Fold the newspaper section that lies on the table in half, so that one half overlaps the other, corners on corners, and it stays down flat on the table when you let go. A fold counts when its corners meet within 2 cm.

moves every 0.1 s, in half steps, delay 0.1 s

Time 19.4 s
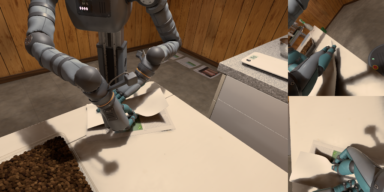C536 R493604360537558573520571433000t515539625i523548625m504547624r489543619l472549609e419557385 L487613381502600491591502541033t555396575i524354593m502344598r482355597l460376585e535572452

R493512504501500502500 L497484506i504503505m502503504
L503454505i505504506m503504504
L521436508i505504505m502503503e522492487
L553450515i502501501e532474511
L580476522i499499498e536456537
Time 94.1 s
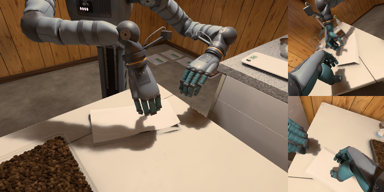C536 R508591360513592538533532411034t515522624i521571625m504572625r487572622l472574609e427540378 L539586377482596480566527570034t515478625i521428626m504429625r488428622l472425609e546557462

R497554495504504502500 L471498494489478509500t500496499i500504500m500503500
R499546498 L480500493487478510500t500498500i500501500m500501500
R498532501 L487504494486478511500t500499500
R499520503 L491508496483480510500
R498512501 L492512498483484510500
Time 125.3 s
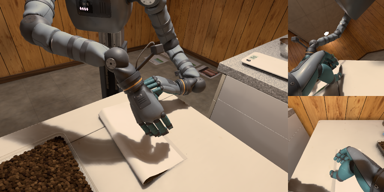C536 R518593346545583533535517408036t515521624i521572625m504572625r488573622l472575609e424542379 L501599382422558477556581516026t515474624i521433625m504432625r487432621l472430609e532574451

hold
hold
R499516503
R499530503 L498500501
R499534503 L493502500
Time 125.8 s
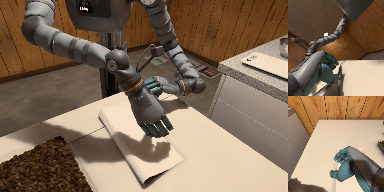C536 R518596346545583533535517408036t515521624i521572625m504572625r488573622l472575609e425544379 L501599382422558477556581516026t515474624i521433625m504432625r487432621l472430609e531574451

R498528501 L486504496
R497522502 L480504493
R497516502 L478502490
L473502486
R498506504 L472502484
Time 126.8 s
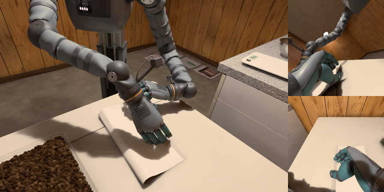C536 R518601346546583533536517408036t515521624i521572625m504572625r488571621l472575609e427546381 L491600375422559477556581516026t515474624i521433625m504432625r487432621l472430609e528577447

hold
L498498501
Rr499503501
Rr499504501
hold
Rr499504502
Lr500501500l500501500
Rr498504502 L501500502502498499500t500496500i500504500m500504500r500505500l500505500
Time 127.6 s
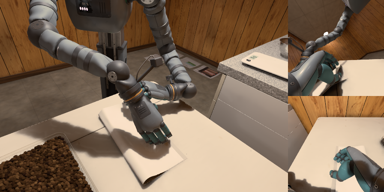C536 R518601346546583532536516408036t515521624i521572625m504572625r488572621l472575609e427546381 L490600375422559477556581516026t515474624i521433625m504432625r487432621l472430609e527577447

Rr498505501 L502502503505496501500l500505500
L502502503508496502500i500504500m500504500r500505500l500506500
L503500501507494500500t500497500i500504500m500504500r500505500l500506500
L503500501505494501500t500497500i500504500m500504500r500505500l500506500
L504502502506496503500t500497500i500504500m500504500r500505500l501506500
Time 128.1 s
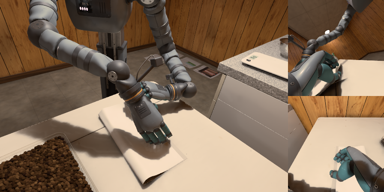C536 R518601346546583532536516408036t515521624i521572625m504572625r487572621l472575609e427546381 L491601375423559477555580523016t515469624i521438625m504438625r487439621l472438610e527577448

Rr499505502 L504502502508496502500t500497500i500504500m500504500r500505500l501506500
Rr499506502 L504502502507494500500t500497500i500505500m500504500r500505500l500506500
L504502502505494501500t500496500i500505500m500505500r500505500l500506500
L503500501506494503500t500496500i500505500m500505500r500505500l500506500
Rr499506501 Lt500496500i500505500m500505500r500505500
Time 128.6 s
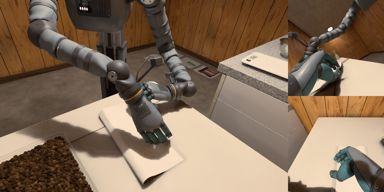C536 R518601346546583532536516408036t515521624i521572625m504572625r487572622l472575609e427546381 L492601375422559477552580530006t515465624i521444625m504444625r487446622l472447610e527577450

Lt499496500i500506500m500505500r500505500
L499498503496504498500t499495500i500506499m500505500
L498496504488508495500t500495500i500506498m500505500
Rr499507501 L496492505480514493500t500493499
L495488503474520492500t500491497i499506498m500503498
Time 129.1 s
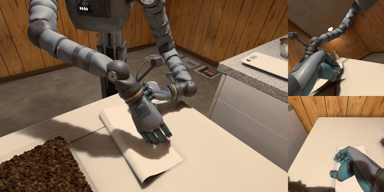C536 R518601346546583532535516408036t515521624i521572625m504572625r487572621l472575609e427546381 L493601375422559477554581525000t515463626i522449626m504450627r487453622l472451610e528577448

L497488502473522493500t501483494i498510496m500505497
L498488501473522493500t502476490i498514494m500507496
L498488501472520491500
L497488499472520491500
L497486499473522493500i496512495
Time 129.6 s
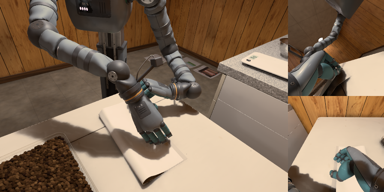C536 R518601346546583533535517408036t515521624i521572625m504572625r488572621l472575609e427546381 L492598375423559477562578493000t513460624i524451625m503451626r487453622l472451610e531577441

Rr499508502 L497488499473522493500
L499488498472522491500
L501486497472522491500e524490470
L500486496472522491500e536482470
L500488496472522491500e538480470
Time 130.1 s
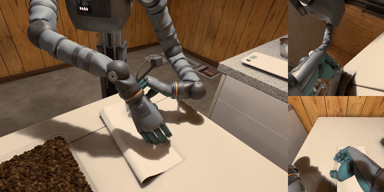C536 R518601346546583533535517408036t515521624i521572625m504572625r488572621l472575609e427546381 L493594373422559477563567460000t512459624i522452625m503451626r487453622l472451610e537575433

L500490496473522493500e534480471
Rr499509502 L500490496473522493500e532478472
L499494498472520491500e530478473
L499498498472520491500
L499498498472522491500
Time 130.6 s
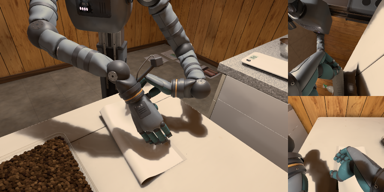C536 R518601346546583532535517408036t515521624i521572625m504572625r488572621l472575609e426546381 L493593372422559478557551436000t512459624i522452625m503451626r487453622l472451610e544571428

L499498498472522491500e514486476
L498498497472522491500e521478476
L499498498472522491500
Rr498510502 L499498498475518494500
L497498499478514494500
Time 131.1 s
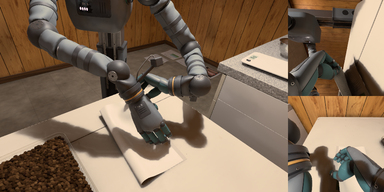C536 R518601346546583532535517408036t515521624i521572625m504572625r488572621l472575609e426546381 L494593370422559478543525413000t512459624i522452625m503451626r487453622l472451610e548567421

L496498500486510496500
L497498502
hold
hold
hold
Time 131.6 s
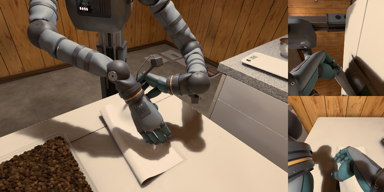C536 R518601346546583532535517408036t515521624i521572625m504572625r487572621l472575609e426546381 L494593370422559478539517409000t513459624i522452625m503451626r487453622l472451610e548566420

Rr499511503
hold
hold
hold
hold
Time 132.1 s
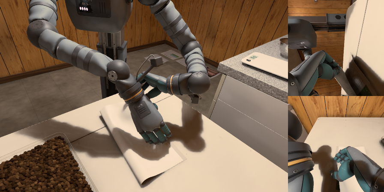C536 R518601346546583532535517408036t515521624i521572625m504572625r488572622l472575609e426546381 L494593370422559478539517409000t513459624i522452625m503451626r487453622l472451610e548566420

Rr498512501
hold
L497498502497500499500
L498498501491506496500
L498498501486510496500
L498498501490508499500
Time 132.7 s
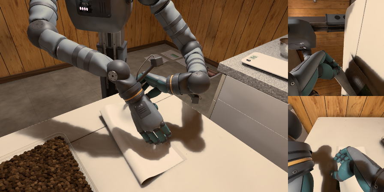C536 R518601346545583532535517408036t515521624i521572625m504572625r487573622l472575609e426546381 L494593370423559478536513408000t513459624i522452625m503451626r487453622l472451610e548566419

hold
hold
hold
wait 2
Rr498512501
Lt504483493i498508496m502504497r500498500l500499500
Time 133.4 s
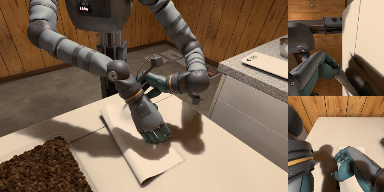C536 R518601346546583532535517408036t515521624i521572625m504572625r487573622l472575609e426546381 L494593370422559478534510406000t513459624i522452625m503451626r487453622l472451610e548566419

Lt503496498i499495501m501495499r500492500l498492501
Lt502511500i500483502m500485500r499480502l499483500
Rr499512502 Lt501517501i499484501m500486500r500481500l500480500
Lt499517500i498484499m501486500l501487499
Rr499508502 Lt499509500i499493498m501492500l501494499
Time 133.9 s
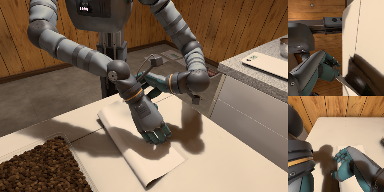C536 R518601346546583532535516408036t515521624i521572625m504572625r487576621l472575609e426546381 L494592370422558478534510406013t516467624i522438627m503439625r487436623l471435610e548566419

Rr498507502 Lm500496500
Rr498505502 Lt500500501i500501500
L499500503502498499500
Rr498504501 L499504505507494500500
Rr498504501 L502504508508492502500
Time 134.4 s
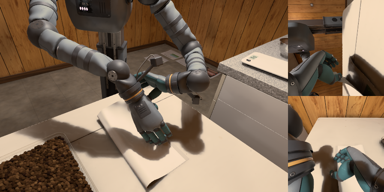C536 R518601346546583532536516408036t515521624i521572625m504572625r488576622l472575609e427546381 L494593370422559478534510407029t515475625i521431625m504432625r487431622l472430609e548566419

Rr498503501 L505504509506494503500
L512504512511492503500
Rr498502501 L518508519519486505500
Rr498502501 L524512525526480508500e511492531
Rr498501500 L527512526528478509500
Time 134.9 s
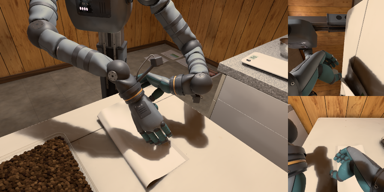C536 R518601345546583532536516408036t515521624i521572625m504572625r487576622l472575609e427546381 L497595373422559477544525414028t515475625i521432626m504432625r487431622l472430609e549565425

L529508525528478509500
Rr499500500 L528504528528480509500
L528498528529480506500
Rr499499501 L528492528529478506500
L528488528528478509500
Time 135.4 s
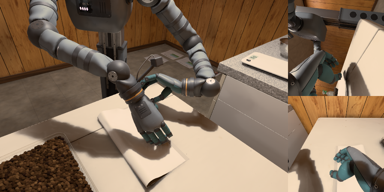C536 R518601345546583532536516408036t515521624i521572625m504572625r487575622l472575609e426546381 L506596380423559477557550434028t515475625i521432626m504432625r487431622l472430609e552563435

Rr499499501 L528482528528480509500
L526480524525482506500
Rr499500500 L518482519519484505500
Rr499500500 L510488513512490505500
L503496505505496501500
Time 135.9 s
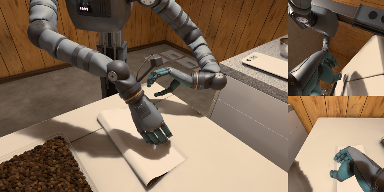C536 R518601345546583532536516408036t515521624i521572625m504572625r487573622l472575609e426546381 L512592386422559477562566458028t515475625i521432626m504432625r487431622l472430609e553560444

hold
hold
L499498503
hold
hold
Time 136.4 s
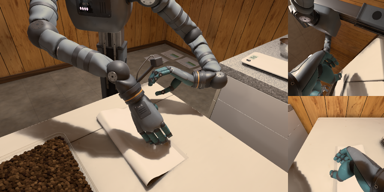C536 R518601345546583532536516408036t515521624i521572625m504572625r487572621l472575609e426546381 L513591386423559477563567460028t515475625i521432626m504432625r487431622l472430609e553560444

R496500505
R496492505
R492474502r500501501
R483454503500500500500
R452452501497494502500r501500500
